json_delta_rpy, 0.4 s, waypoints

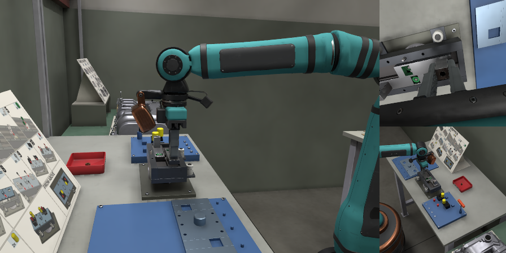R 543 -3 994, 0 0 -100, -26 96 0, 19. Camera 450 753 1241, 7 -97 -23, -100 -8 3

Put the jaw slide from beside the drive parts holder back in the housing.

{"arm": {"position": {"x": -1.5, "y": -0.7, "z": -4.0}, "rotation": {"roll": 0.0, "pitch": -0.1, "yaw": 0.0}, "grip": 0.00}}
